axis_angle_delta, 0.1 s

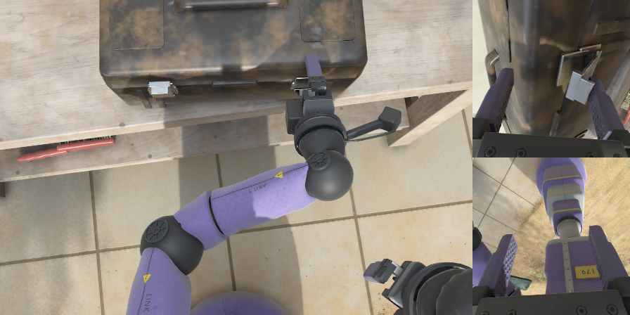R 324 45 373, 0 0 -100, 0 -100 0, 68. L 517 270 165, 65 54 -53, -41 -34 -84, 68. Camera 252 205 939, 14 11 -98, 61 -79 0

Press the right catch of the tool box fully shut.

right position: 0.0 0.0 0.0
left position: 0.8 0.6 -0.1; rotation: -0.59 0.81 -0.01 4.4
